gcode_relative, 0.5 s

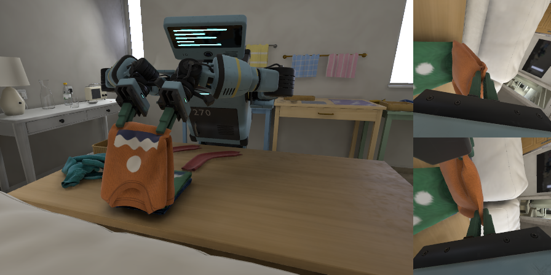R 729 -71 219, 77 10 -64, 64 -1 77, 7. L 735 50 212, 76 -6 -65, 65 1 76, 7. Base. Camera 1244 322 354, -92 -28 -27, -29 96 0

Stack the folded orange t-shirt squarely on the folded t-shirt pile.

T1 G91 G1 X-35.2 Y-0.3 Z-15.9 A0.0 B0.0 C0.0 S5.4
T2 G91 G1 X-35.2 Y0.7 Z-15.8 A0.0 B0.0 C0.0 S5.3
